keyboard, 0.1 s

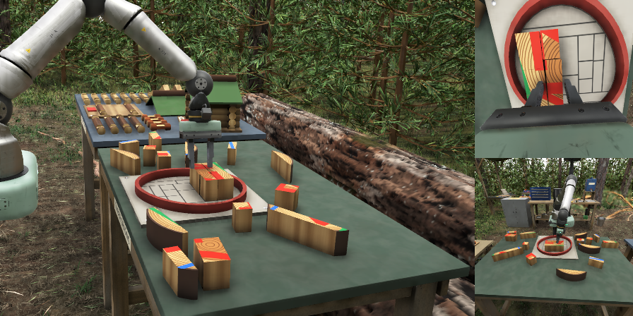R -86 412 1358, 5 98 -17, -94 -1 -35, 42. Base. Camera 497, 1 28 96, 100 -4 0

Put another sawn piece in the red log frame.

> r3 z5
